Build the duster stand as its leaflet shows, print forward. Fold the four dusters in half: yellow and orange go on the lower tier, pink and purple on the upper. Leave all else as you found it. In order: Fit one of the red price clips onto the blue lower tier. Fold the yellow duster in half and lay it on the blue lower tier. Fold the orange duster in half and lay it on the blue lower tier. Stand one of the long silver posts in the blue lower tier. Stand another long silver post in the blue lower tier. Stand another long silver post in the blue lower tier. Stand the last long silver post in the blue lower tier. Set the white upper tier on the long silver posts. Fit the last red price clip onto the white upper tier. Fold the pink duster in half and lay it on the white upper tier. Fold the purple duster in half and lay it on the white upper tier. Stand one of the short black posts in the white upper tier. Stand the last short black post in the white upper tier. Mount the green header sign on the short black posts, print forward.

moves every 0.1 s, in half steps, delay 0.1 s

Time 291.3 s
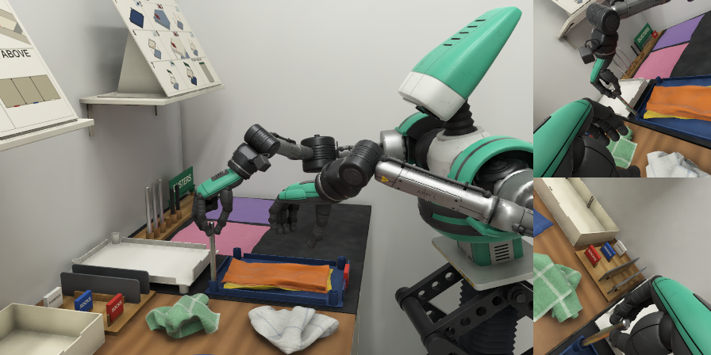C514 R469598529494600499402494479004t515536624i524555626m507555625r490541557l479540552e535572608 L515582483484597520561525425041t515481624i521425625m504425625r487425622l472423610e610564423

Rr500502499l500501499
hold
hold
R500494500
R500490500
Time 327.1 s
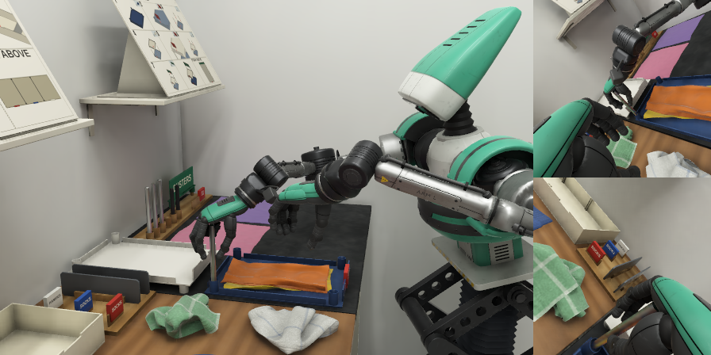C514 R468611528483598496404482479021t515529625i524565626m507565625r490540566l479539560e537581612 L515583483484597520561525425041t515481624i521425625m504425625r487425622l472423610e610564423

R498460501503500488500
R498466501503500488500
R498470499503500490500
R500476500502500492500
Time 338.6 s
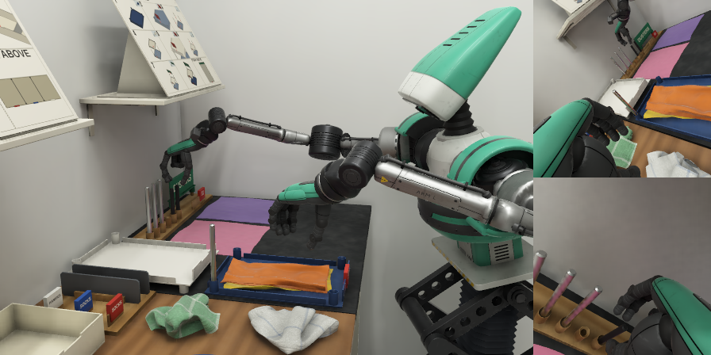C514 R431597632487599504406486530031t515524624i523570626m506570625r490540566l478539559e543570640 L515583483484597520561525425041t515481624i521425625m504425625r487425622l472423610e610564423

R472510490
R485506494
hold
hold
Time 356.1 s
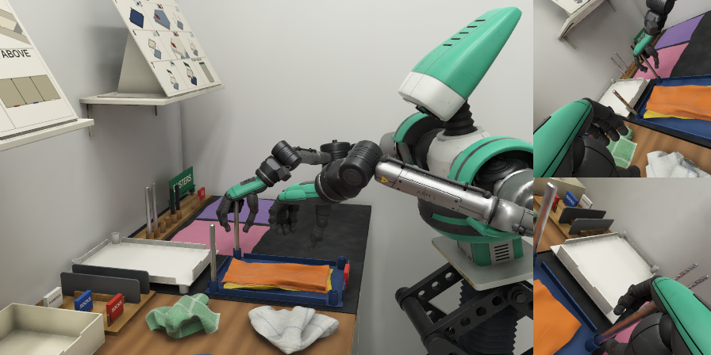C514 R480612574486599497402486488031t515524624i523569625m506570625r490541565l479540559e553584652 L515583483484597520561525425041t515481624i521425625m504425625r487425622l472423610e610564423

R501456504
R501446513500502500500
R499438520500504500500e498470506
R497440541502508501500e506468516
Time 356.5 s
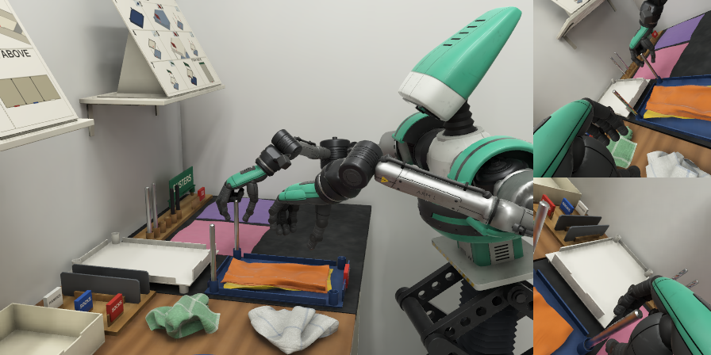C514 R480604575486599496402486488031t515524624i523569625m506570625r490540566l479540559e552581652 L515583483484597520561525425041t515481624i521425625m504425625r487425622l472423610e610564423

R493444564503512503500
R484462583502516501500
R471480587502516501500
R454496587500518500500
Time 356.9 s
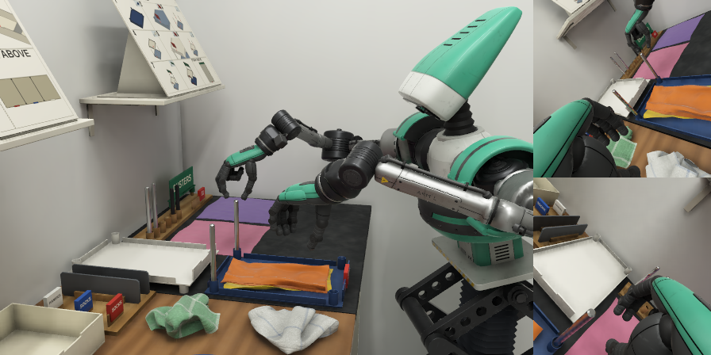C514 R478593587485599499401485496031t515524624i523569625m506570625r490540566l479540559e555576656 L515583483484597520561525425041t515481624i521425625m504425625r487425622l472423610e610564423

R438502587500518500500
R426502582500518500500
R418500575502520501500e485490486
R415502564501520502500
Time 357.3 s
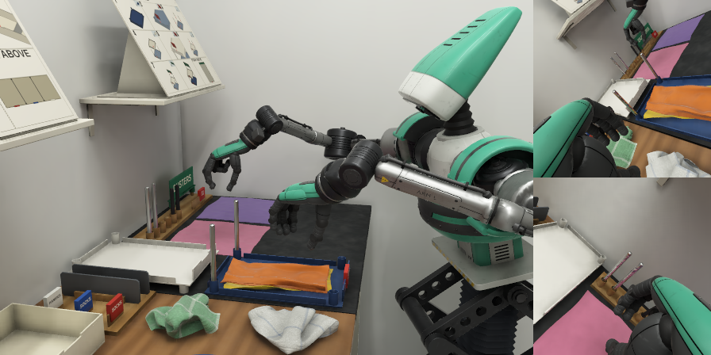C514 R466593605486599501401486508031t515524624i523569625m506570625r490540566l479540559e557575658 L515583483484597520561525425041t515481624i521425625m504425625r487425622l472423610e610564423

R412502551499518502500
R408510542500516500500
R403512536501518502500
R407516531501516502500
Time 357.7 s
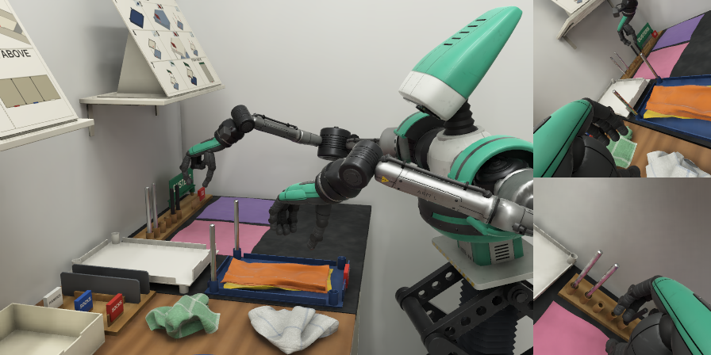C514 R448594617486599502403486521031t515524624i523569625m506570625r490540566l479540559e550574651 L515583483484597520561525425041t515481624i521425625m504425625r487425622l472423610e610564423

R415514523501512502500
R429514512501508502500
R440512499
R453510492
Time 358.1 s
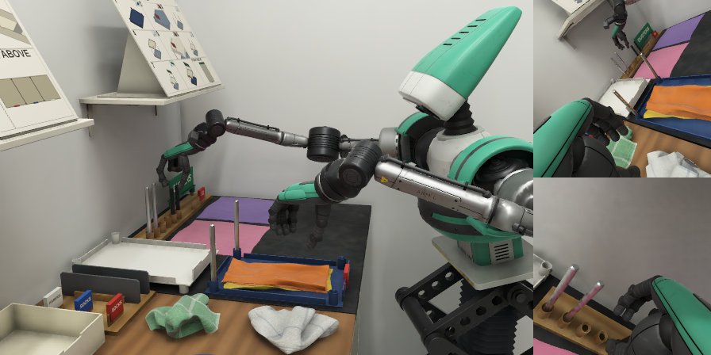C514 R430597622487599504405486530031t515524624i523569625m506570625r490540566l479540559e541571635 L515583483484597520561525425041t515481624i521425625m504425625r487425622l472423610e610564423

R465508491
R477506492
hold
hold
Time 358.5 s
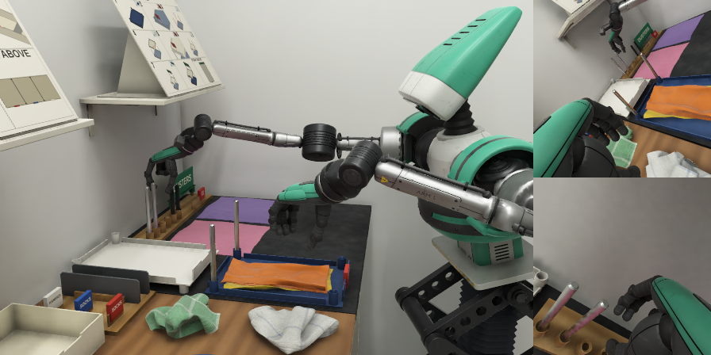C514 R423600621486599504406486530031t515524624i523569625m506570625r490540566l479540559e537567623 L515583483484597520561525425041t515481624i521425625m504425625r487425622l472423610e610564423

hold
hold
R498502493
R497506487
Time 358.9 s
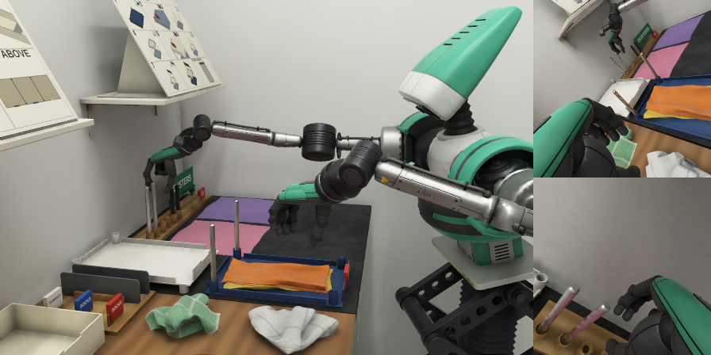C514 R423600621486599505406485530031t515524624i523569625m506570625r490540566l479540559e536566622 L515583483484597520561525425041t515481624i521425625m504425625r487425622l472423610e610564423

R495510478
R492514475
R491516473
R493516473
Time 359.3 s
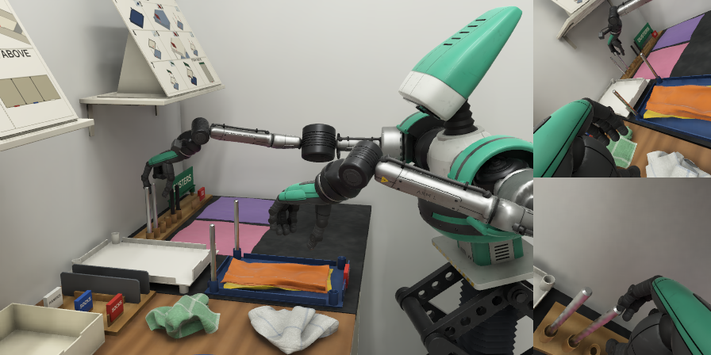C514 R421602617486599504406485530031t515524624i523569625m506570625r490540566l479540559e536566618 L515583483484597520561525425041t515481624i521425625m504425625r487425622l472423610e610564423

R495514480
R496508484
R498504493
hold
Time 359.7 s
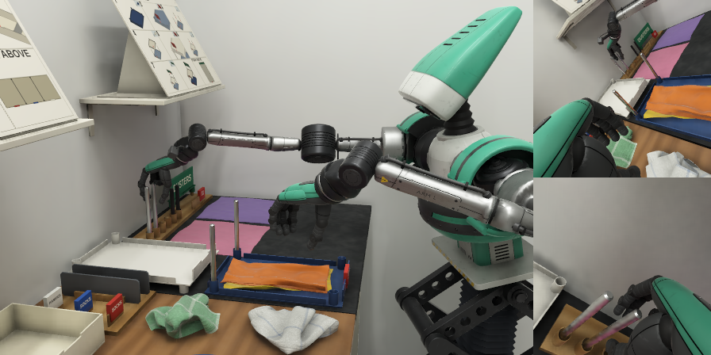C514 R420605612486599505406485530031t515524624i523569625m506570625r490540566l479540559e535565611 L515583483484597520561525425041t515481624i521425625m504425625r487425622l472423610e610564423

hold
hold
Rt500505500i500496500m500496500
hold
Rt500505500i500496500m500496500
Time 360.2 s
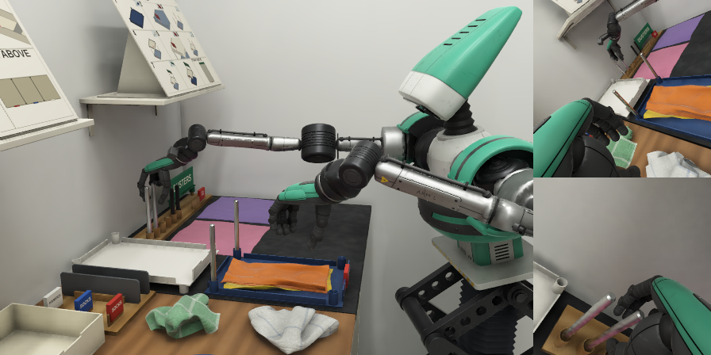C514 R420605612486599505406485530026t515526624i523567625m506568625r490540566l479540559e535565610 L515583483484597520561525425041t515481624i521425625m504425625r487425622l472423610e610564423

Rt500504500i500496500m500496500
Rt500504500i500496500m500496500
Rt500504500i500496500m500496500
Rt500504500i500496500m500496500
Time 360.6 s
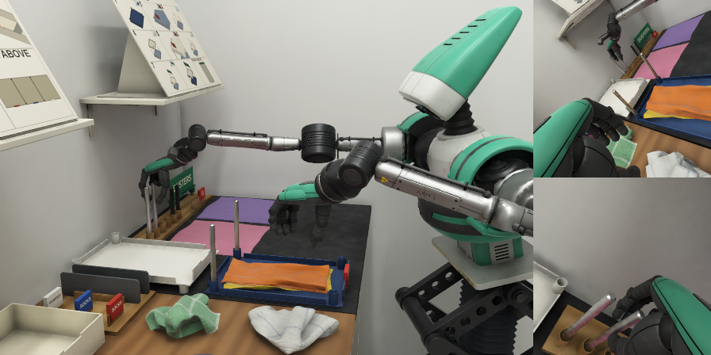C514 R420605612486599505406485530016t515532624i523562625m506563625r490540566l479540559e535565610 L515583483484597520561525425041t515481624i521425625m504425625r487425622l472423610e610564423

Rt500504500i500496500m500496500
Rt500504500i500496500m500495500
Rt500504500i500496500m500495500
Rt500499500m500495500
